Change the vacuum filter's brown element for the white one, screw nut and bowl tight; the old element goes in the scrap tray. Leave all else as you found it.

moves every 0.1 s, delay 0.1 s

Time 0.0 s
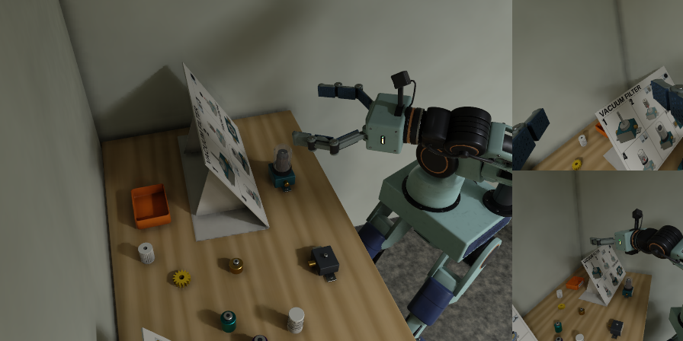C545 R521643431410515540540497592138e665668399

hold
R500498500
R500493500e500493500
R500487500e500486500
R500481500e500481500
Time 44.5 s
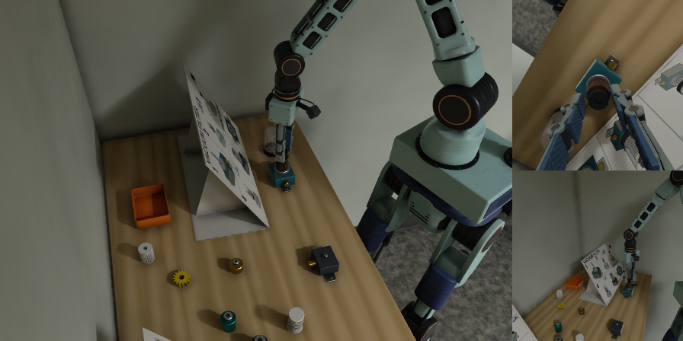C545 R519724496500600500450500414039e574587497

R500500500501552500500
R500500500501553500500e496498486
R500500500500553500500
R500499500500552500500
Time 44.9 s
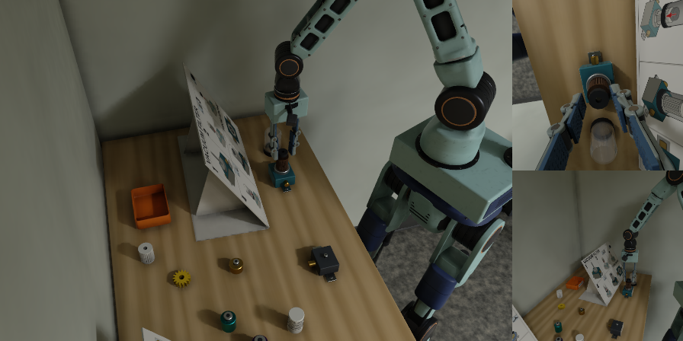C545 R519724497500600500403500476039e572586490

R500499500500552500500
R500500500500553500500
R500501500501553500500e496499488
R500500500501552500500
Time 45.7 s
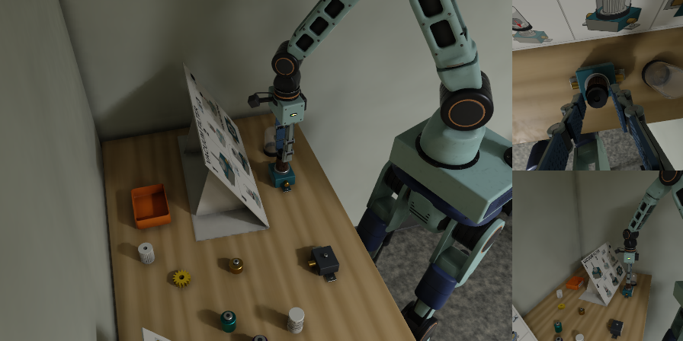C545 R518724497500600499477501597039e569585478

R500500500500518500500
R500500500500506500500
hold
hold
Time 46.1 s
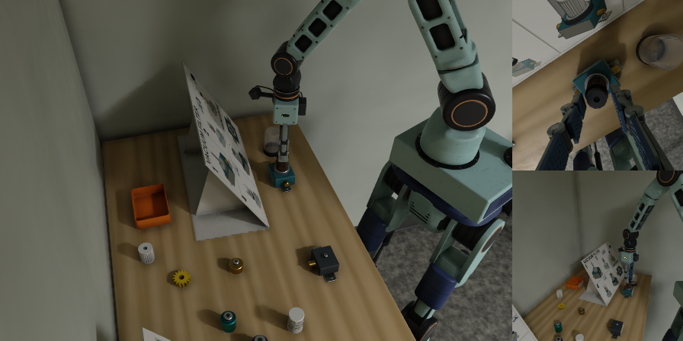C545 R518724497500600500509500600039e568585475

R500500500500499500461
hold
hold
hold
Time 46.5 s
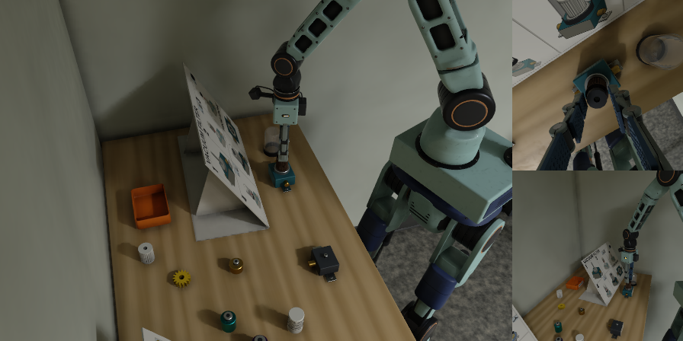C545 R518724497500600500509500600030e568585475

hold
hold
R500500501500498500500
R500500501500487500500
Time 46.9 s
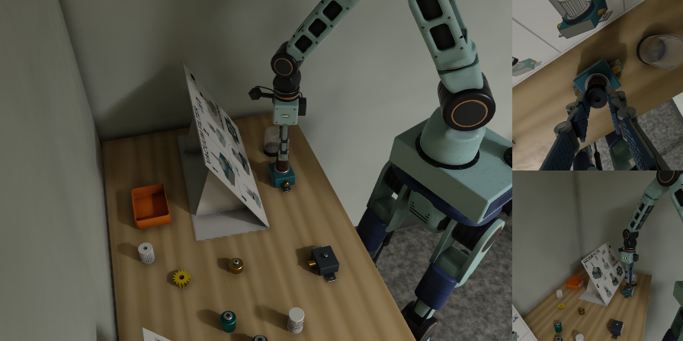C545 R518724496500600500509500600026e568585475

R500500501500473500500
R500500501500460500500
R500500501500451500500
R500500501500448500500
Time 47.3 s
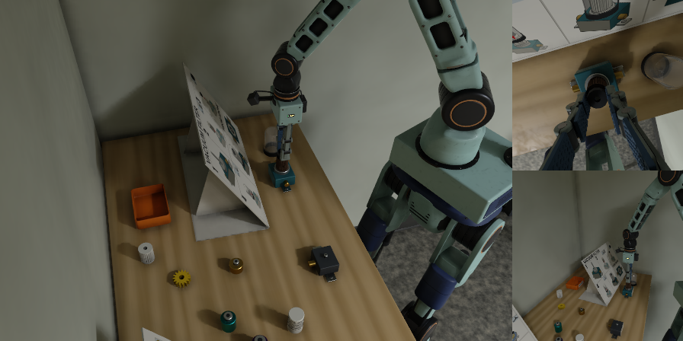C545 R518724496500600500472500596026e569585477

R501500500500447500500
R501500500499447500500e505500517
R501500500499447499500
R501500500500447499500
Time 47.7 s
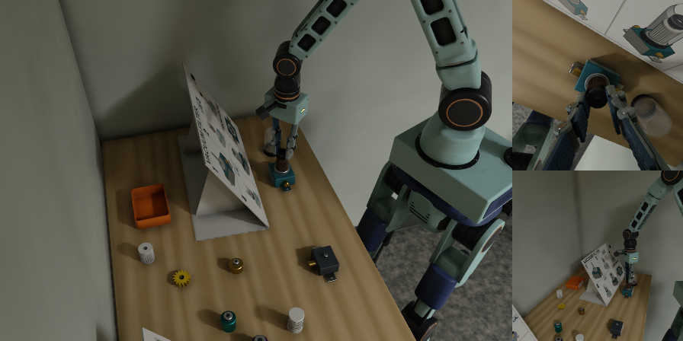C545 R518724497500600500412500548026e570585483

R501500500500447499500e505502516
R501500500500447499500
R502500500499448499500
R502500500499447499500
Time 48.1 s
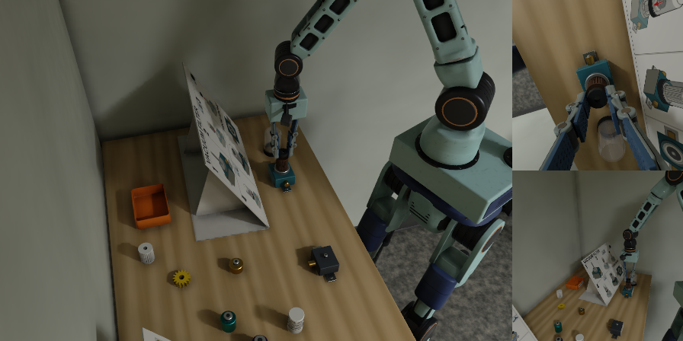C545 R518724497500600501404500471026e572585490

R502500500500447499500e504503518
R502500500500447499500
R502500500500447499500
R502500500500447499500
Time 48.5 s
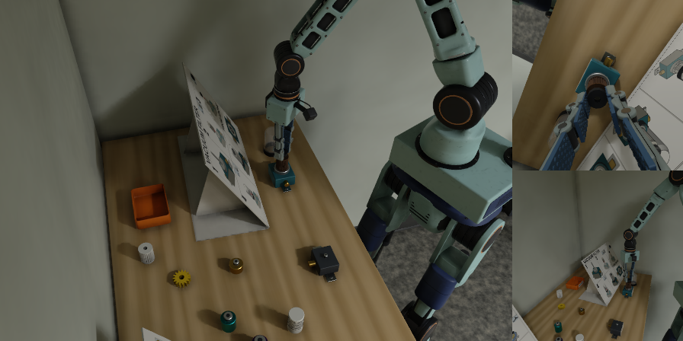C545 R518724497500600500454500411026e574587497

R503500500500448499500
R503500501500447499500e505507520
R503500501500448499500
R502500501501447499500
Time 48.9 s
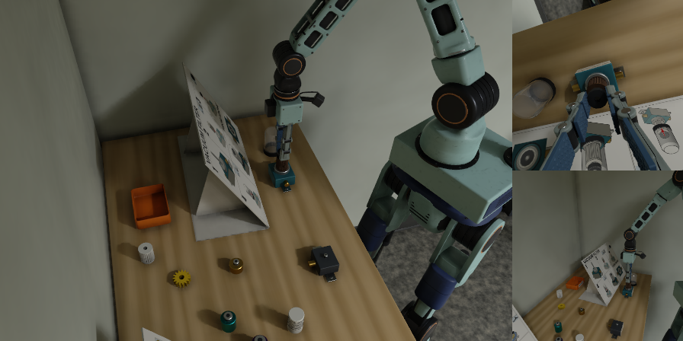C545 R518724496500600500532500405026e577589504

R502500501501447500500e505509520
R502500501500447500500
R502500501500448500500
R502500501501448500500
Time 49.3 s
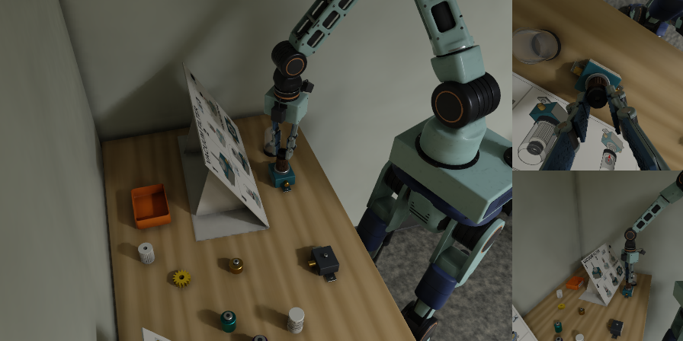C545 R518724496500600500590500457026e579593513

R502500502501447500500e506514522
R501500502500447500500
R501500502500448500500
R501500502501447500500
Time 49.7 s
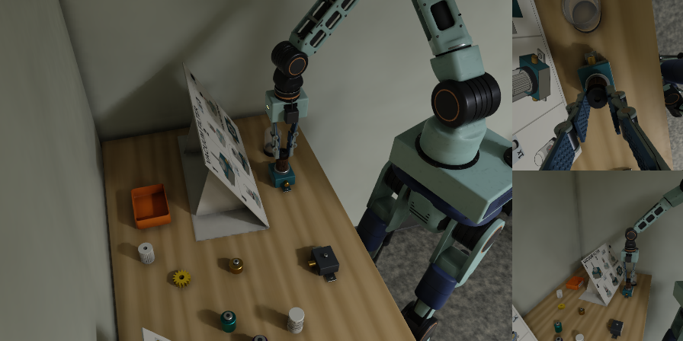C545 R519724496500600500594500534026e581598522

R501500501501447500500e504517520
R501499501500447500500
R501499501500449499500
R500498501501456500500
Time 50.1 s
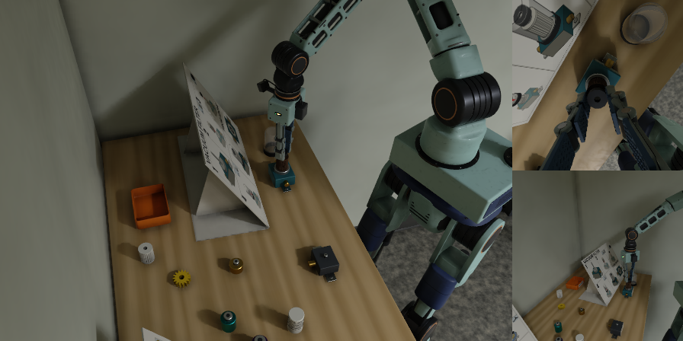C545 R519724496500600500541500591026e583605530

R500497501500466500500e504512511
R501497501500481500500
R500497500
hold
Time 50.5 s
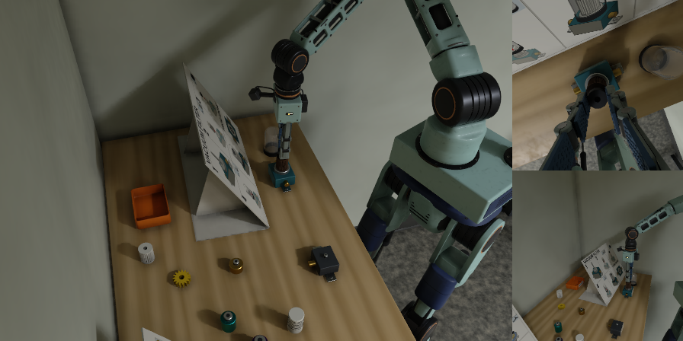C545 R519723497500600500492500600026e585610534

hold
hold
R500494500
R501489498
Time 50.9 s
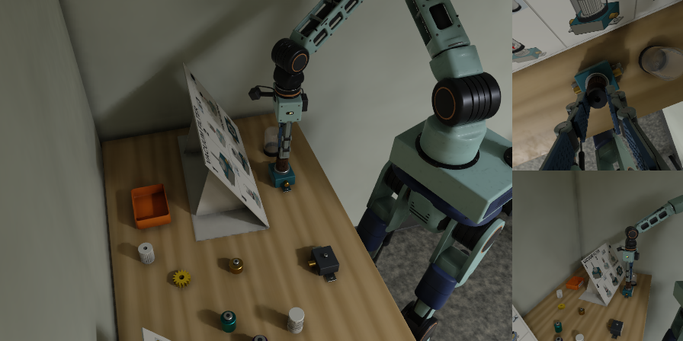C545 R519722497500600500492500600026e585609534

R503486488500502500500
R506487476500505500500
R508492465500508500500
R510499459500509499500e486490483
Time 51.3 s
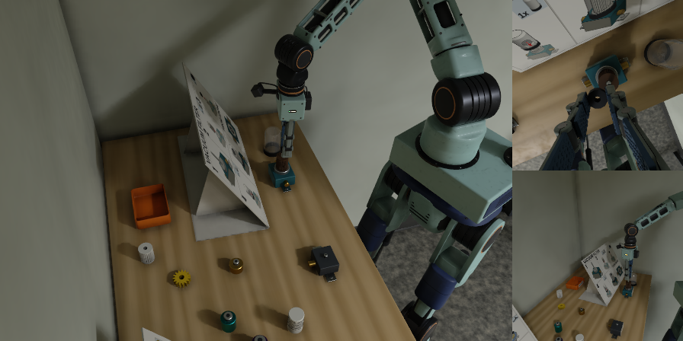C545 R521717490499600500497500600026e586605531

R510507457499509499500e480494483
R509515461499509500500e477498484
R507527472499506500500
R505538484499503500500
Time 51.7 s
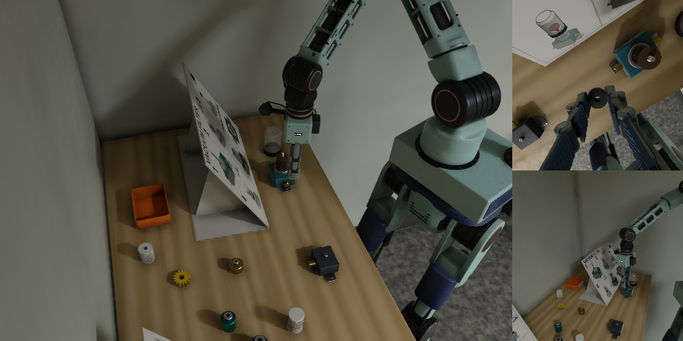C545 R524721472500600501510499599026e577602523

R502543493
R501542497
R500535499e479520500
R500527500e484517501
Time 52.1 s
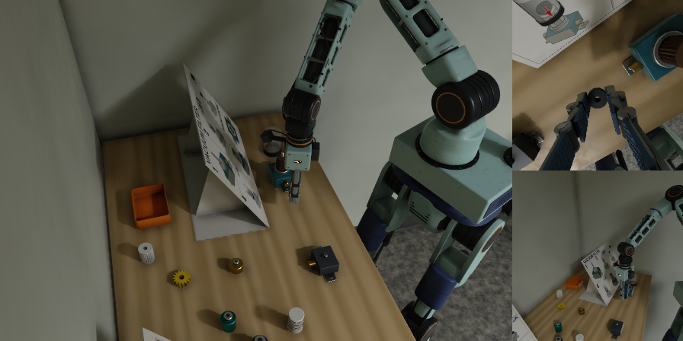C545 R525740470501600500512500599026e565609520

R500518501
R500511501
R500505500
hold
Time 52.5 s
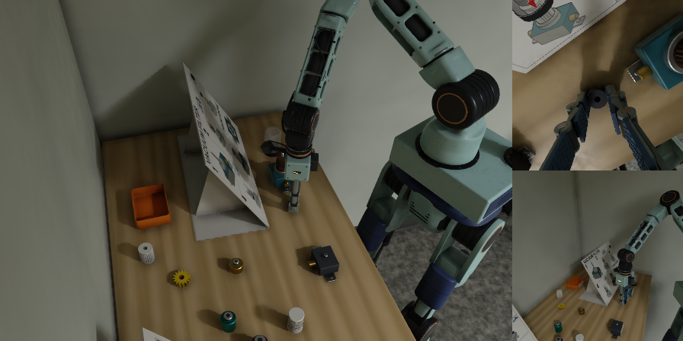C545 R525747470500600500512500599026e559615521

hold
R501500500500501500534
hold
R500500500500500500500
